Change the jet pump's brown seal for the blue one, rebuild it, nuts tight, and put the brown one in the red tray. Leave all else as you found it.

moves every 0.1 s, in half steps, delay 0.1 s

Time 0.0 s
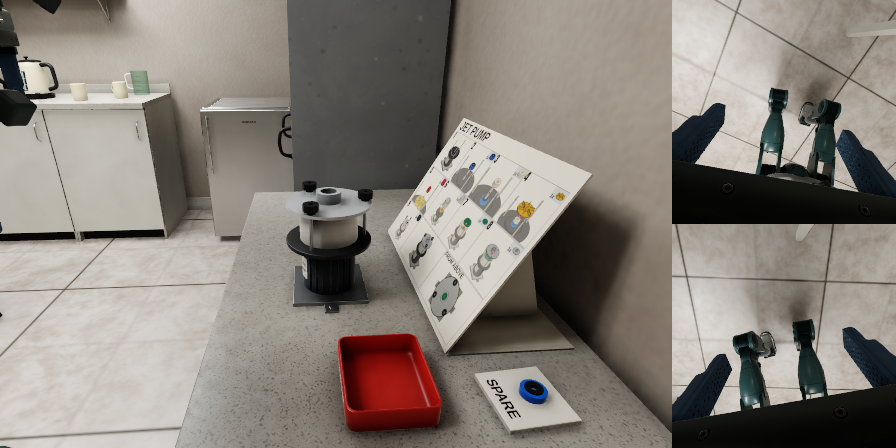C524 R408552339500600499533499406110e402508266 L380525401499600500533501406110e315484436

hold
R500496500 L500494500
R500482500e500482500 L500482500e500482500
R500466500e500464500 L500466500e500464500
R500452500e500454500 L500452500e500454500
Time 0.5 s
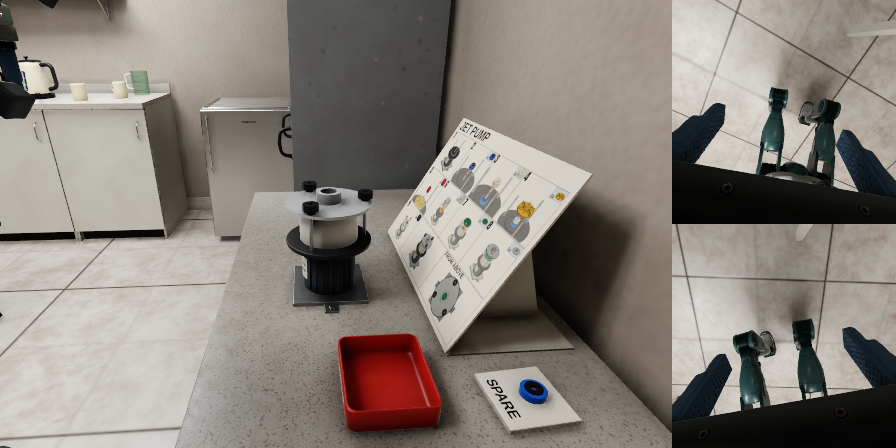C524 R408549340500600499533499406110e402507266 L380522401499600500533501406110e315483436

R500446500e499454501 L500446500e500454497
R500450500e499454501 L500450500e500456497
R500458500e500458500 L500458500e500458500
R500460500e500460500 L500462500e500460503
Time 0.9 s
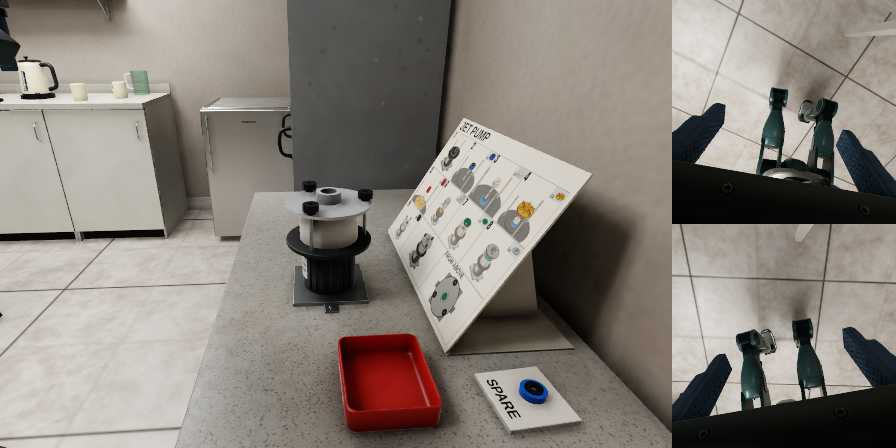C524 R408539339500600499533499406110e402497266 L380512401499600501533501406110e315473435

R500462500e500460500 L500462500e500460503
R500470500e501462499 L500470500e500460503
R500486500e501478499 L500486500e500474503
L500498500
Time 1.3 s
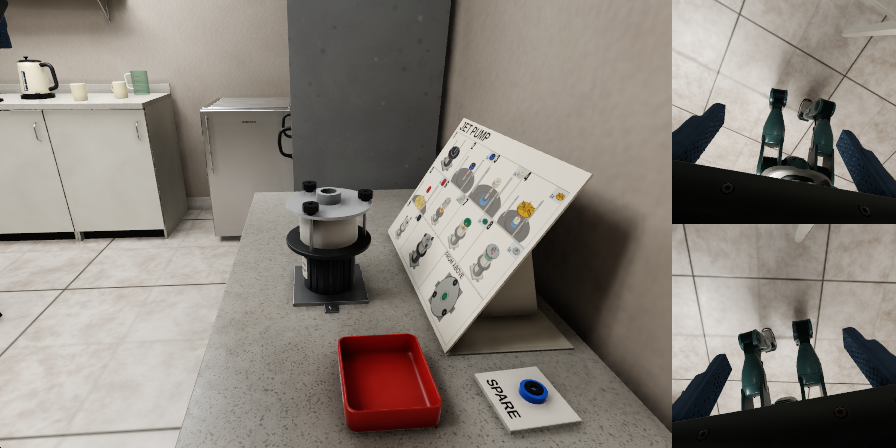C524 R408531340500600499533499406110e402488266 L380504401499600500533501406110e315464436

hold
hold
hold
hold
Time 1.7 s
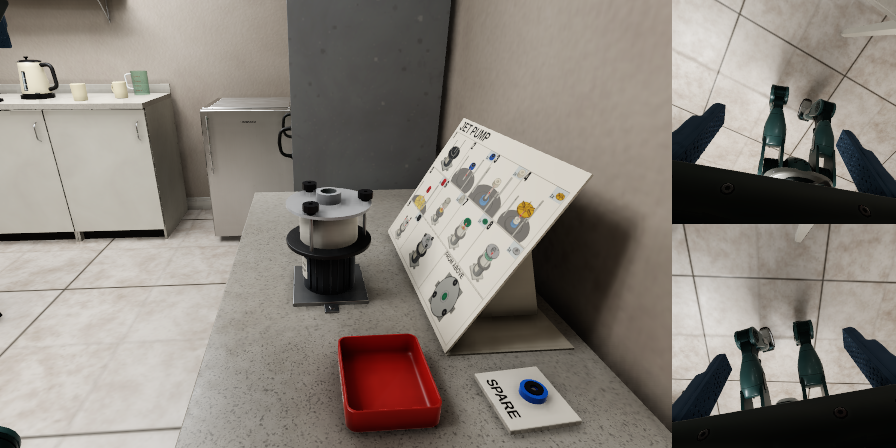C524 R408532339500600499533499406110e402488266 L380505401499600500533501406110e315463436

B504502498
B511507495
B521512490
B530517486
B537521483
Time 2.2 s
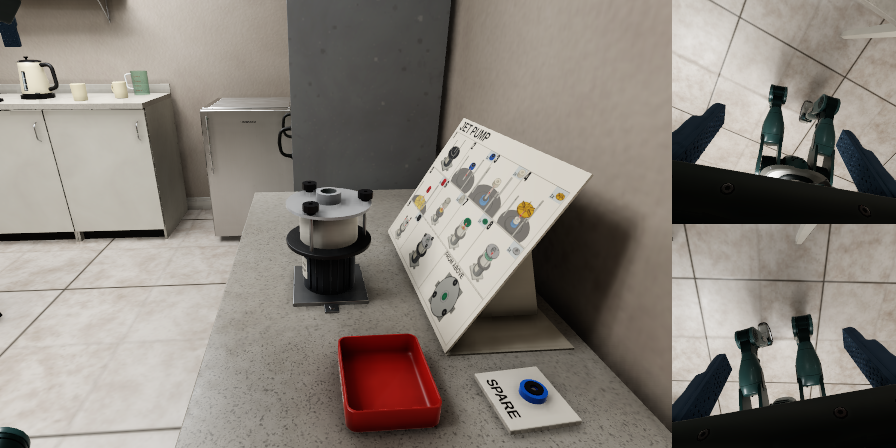C524 R411531342500600499532499405110e405488268 L384504403500600501532501405110e320463440

B544525480
B550528477
B554531474
B558532473
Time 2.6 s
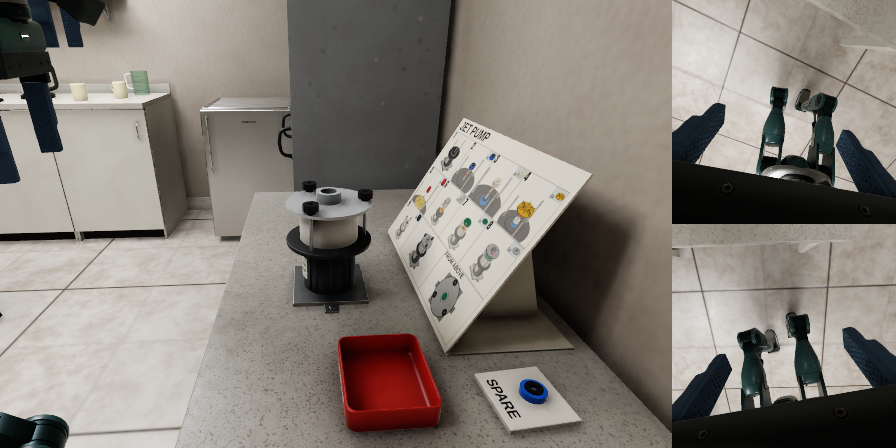C524 R425531351500600499526499403110e415488278 L402504414500600501526501404110e340463454

B560533472
B560533472
B559533472
B556532473
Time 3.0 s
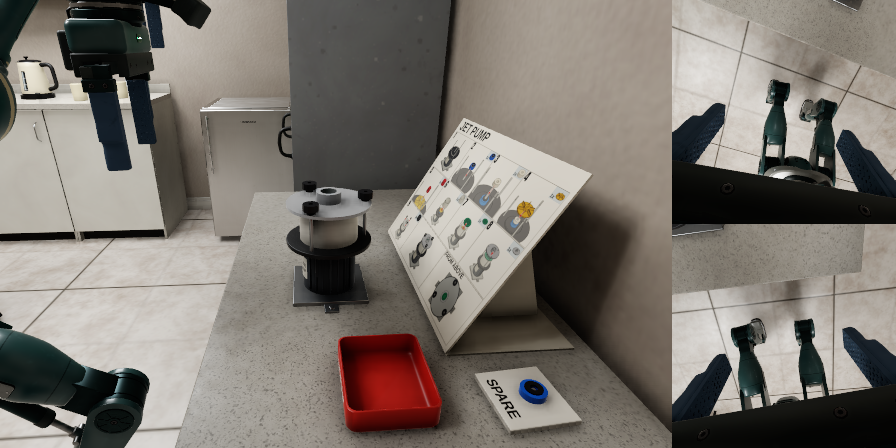C524 R447532362500600499518499402110e430488291 L428505428499600501518501402110e370463472

B553530475
B548527478
B542523481
B534519484
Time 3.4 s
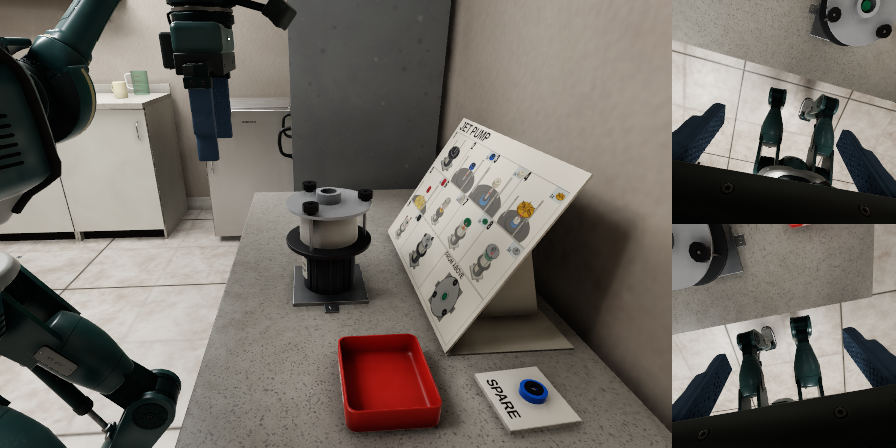C524 R468532372500600499510499400110e447488303 L456505439499600500510501401110e403463489

B526515487
B518511491
B509506496
hold
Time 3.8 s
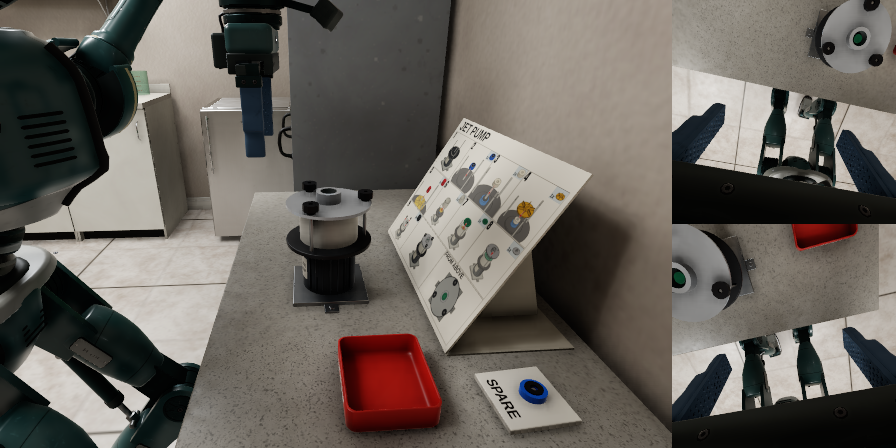C524 R477532376500600499506499400110e452488306 L467505442499600501507501400110e414463494

hold
hold
hold
R501500496 L501500499500508500460
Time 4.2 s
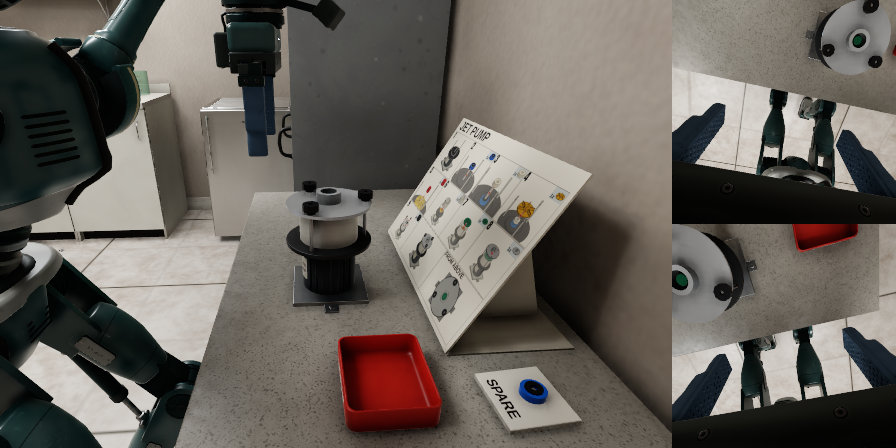C524 R477532376500600499506499400110e452488306 L467504442500600501507501400110e414463493

R499500465 L505500488500546500460
R499500429503500500500 L512502478499586499460
R499500405503500500500 L515504471500606500460
R499500397e453524423 L513502471500610500460
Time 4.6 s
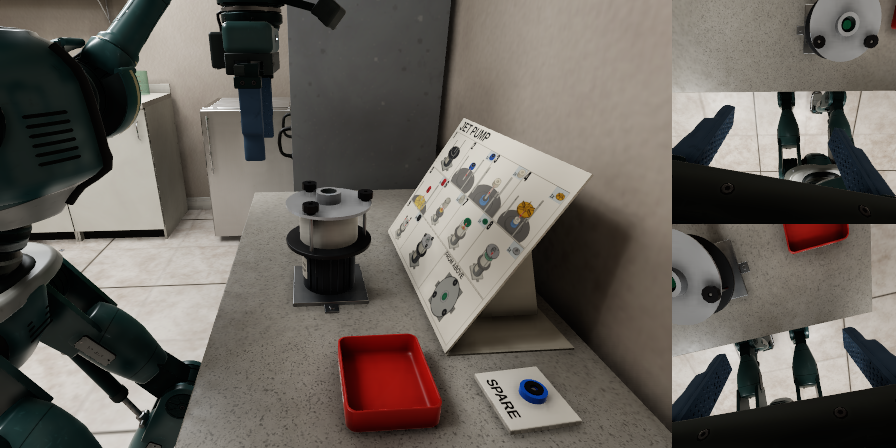C524 R477532366500600500506500400110e447491295 L468505439500600500465500406084e420467493

R497500395e446522428 L513502474500610500460
R499500397 L513504474500610500466
R499500405 L514504472500610500500e535520485
R498500421 L514504472501610499500e532516483
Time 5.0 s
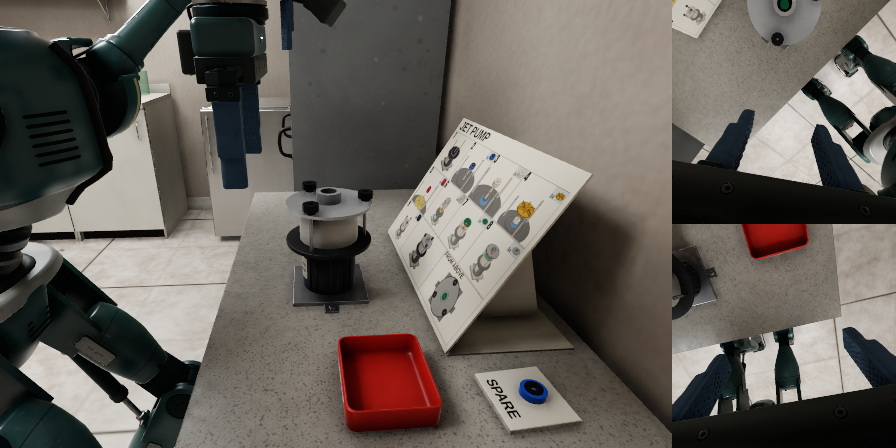C524 R477532346500600501507501400110e438495284 L471505434499600500412500452052e427471492

R498500455 L513504474500610497500e532518483
R499500486 L513506474500610500500e532520483
L514508475500610500500e533520481
L513510474500610500500e526514480
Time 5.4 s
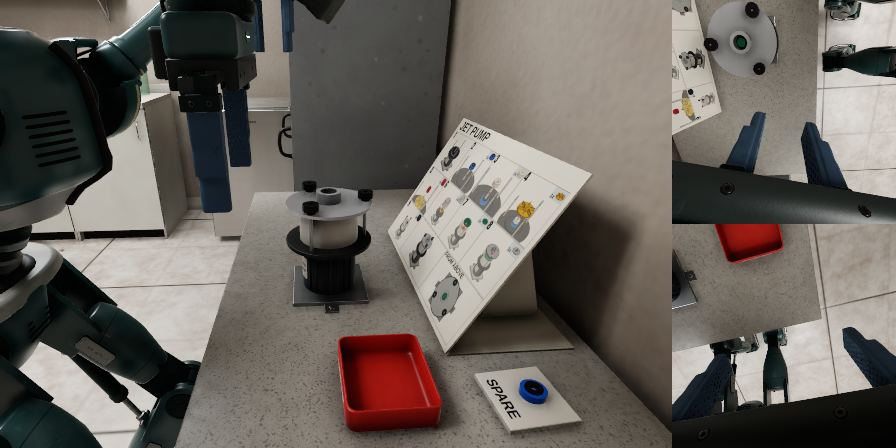C524 R476532335500600500506500400110e433499278 L474506428500600500405500531036e434475488

R500500500 L513510474500610500500e513502479
L513508474500610500500e513502477
L513508474499610499500e513502479
L513512474499610499500e515506481
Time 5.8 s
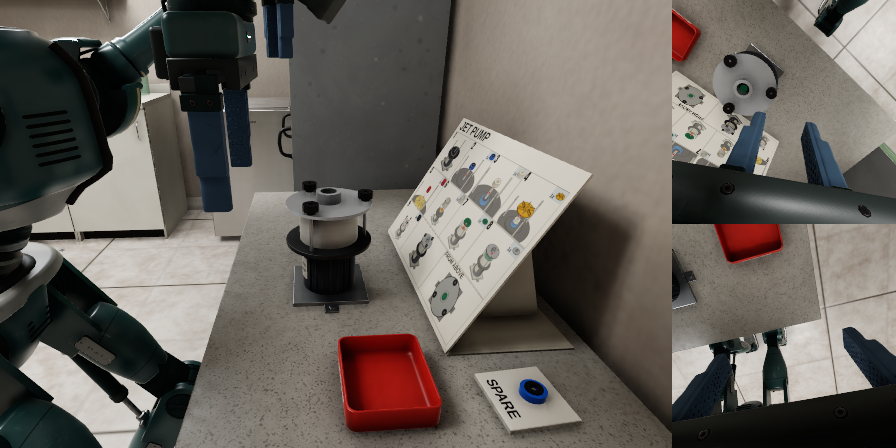C524 R476532335500600500506500400110e433499278 L477508422499600500467499594036e439477482

L513514477500610500500e520514480
L513516474500606500500e524522479
L519524464499584499500e528522472
L524538452500556500500
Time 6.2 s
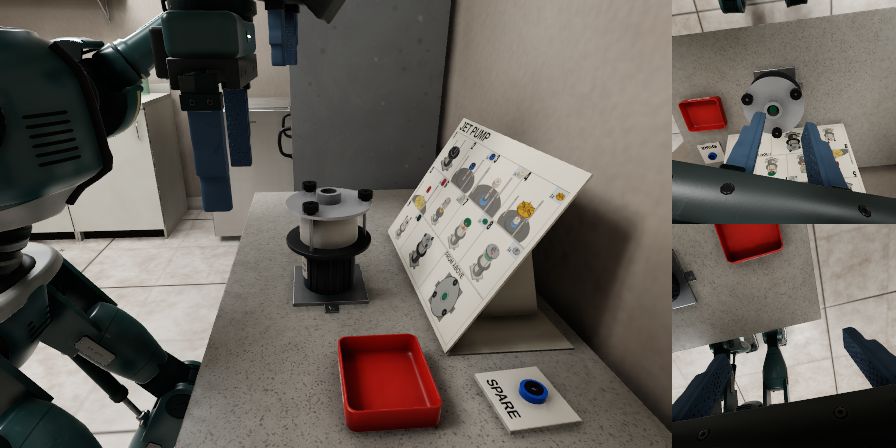C524 R476532335500600500506500400110e433499278 L479511417499600500535500594036e443479478

L528560442501528499500
L531578439501510499500
L527592449e528536466
L522600461e524538476
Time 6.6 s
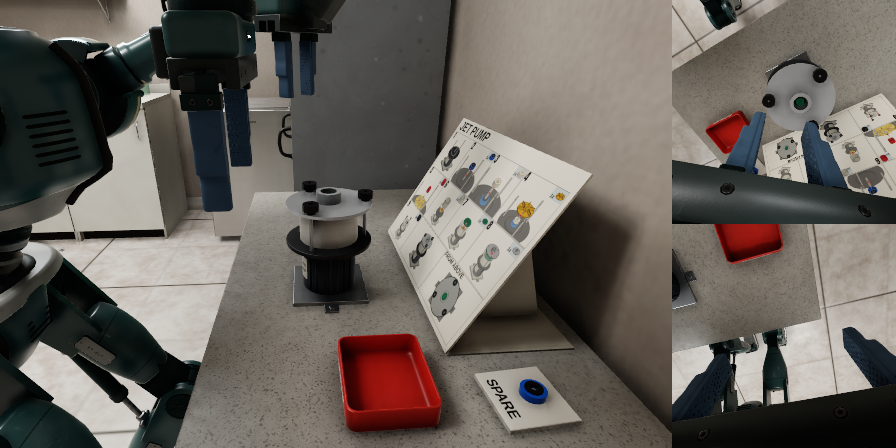C524 R476532335500600500506500400110e433499278 L485523406500600501559500581036e450485469

L515606471e526552489
L510606480
L506598487
L503582494
